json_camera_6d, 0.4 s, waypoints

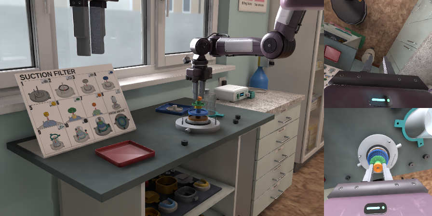R 154 -49 1394, 0 97 25, 77 -16 62, 25. L -115 -98 534, -1 97 25, -37 23 -90, 30. Base. Camera 438, 1 -97 -25
{"right": {"position": [0.154, -0.049, 1.394], "rotation": [-0.637, -0.195, 0.746, 0.771, -0.156, 0.618], "gripper": 0.025}, "left": {"position": [-0.115, -0.098, 0.534], "rotation": [0.931, 0.098, -0.353, -0.366, 0.230, -0.902], "gripper": 0.030}, "base": [0.000, 0.000, 0.000]}

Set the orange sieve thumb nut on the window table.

{"right": {"position": [0.154, -0.049, 1.395], "rotation": [-0.593, -0.207, 0.778, 0.805, -0.141, 0.576], "gripper": 0.038}, "left": {"position": [-0.115, -0.098, 0.534], "rotation": [0.930, 0.098, -0.353, -0.366, 0.230, -0.902], "gripper": 0.030}, "base": [0.000, 0.000, 0.000]}
